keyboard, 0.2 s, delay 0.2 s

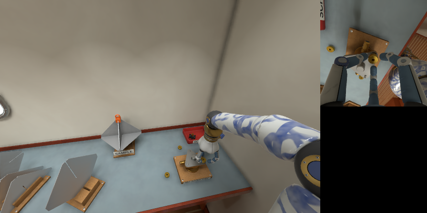R 225 556 382, 1 100 0, 0 0 -100, 33, tips 0 -24 146, 21 13 146, -21 12 146. Base. Camera 669, 0 54 84, 100 0 0

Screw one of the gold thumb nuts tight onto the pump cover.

> f1 q6
